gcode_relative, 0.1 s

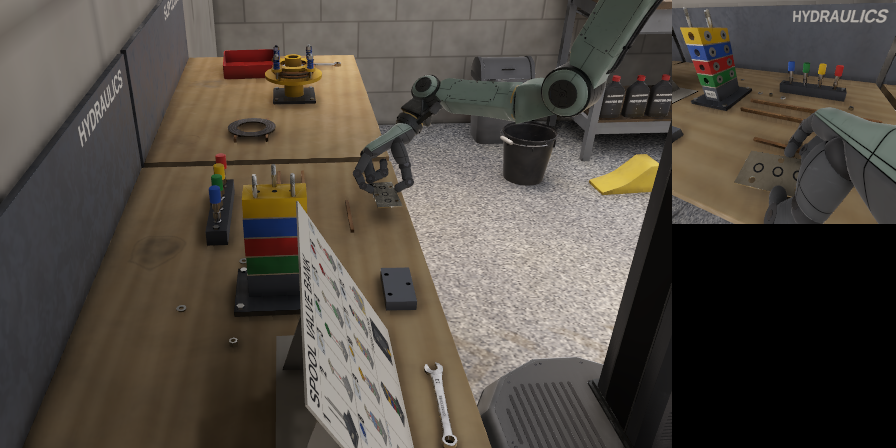R 531 -178 48, -1 55 -83, 100 1 0, 29, tips 21 24 133, 23 89 135, 8 54 76, -14 51 68. Base. Camera 751 1138 733, -7 -86 -50, -100 8 1

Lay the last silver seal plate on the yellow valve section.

G91 G1 X0.0 Y-0.3 Z0.5 A0.0 B0.0 C0.0 S13.9
